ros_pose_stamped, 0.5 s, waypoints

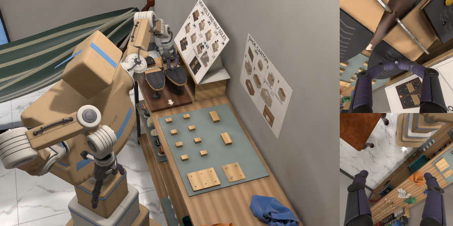R 279 -238 500, 0 0 -100, 0 100 0, 126, tips 0 -74 146, 0 74 147. L -42 756 160, 31 3 -95, -7 100 0, 4, tips 0 11 131, 0 -9 131. Base. Camera 818 -795 1619, -35 61 -72, 86 51 1
right_pose: {position: {x: 0.2786, y: -0.2384, z: 0.5003}, orientation: {x: 0.000, y: -1.000, z: 0.001, w: 0.001}}
right_gripper: {position: 0.1261}
right_thumb: {thumb_x: 0.0000, thumb_y: -0.0744, thumb_z: 0.1461}
right_index: {index_x: 0.0000, index_y: 0.0737, index_z: 0.1467}
left_pose: {position: {x: -0.0416, y: 0.7556, z: 0.1604}, orientation: {x: -0.033, y: 0.987, z: 0.007, w: 0.158}}
left_gripper: {position: 0.0037}
left_thumb: {thumb_x: 0.0000, thumb_y: 0.0110, thumb_z: 0.1306}
left_index: {index_x: 0.0000, index_y: -0.0093, index_z: 0.1311}
base: {forward: 0.0000, left: 0.0000, turn_left: 0.000}

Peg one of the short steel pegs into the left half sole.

right_index: {index_x: 0.0000, index_y: 0.0736, index_z: 0.1468}
left_pose: {position: {x: -0.0402, y: 0.7556, z: 0.1557}, orientation: {x: -0.034, y: 0.987, z: 0.007, w: 0.158}}
left_gripper: {position: 0.0000}
left_thumb: {thumb_x: 0.0000, thumb_y: 0.0083, thumb_z: 0.1296}
left_index: {index_x: 0.0000, index_y: -0.0050, index_z: 0.1288}
base: {forward: 0.0000, left: -0.0001, turn_left: 0.000}
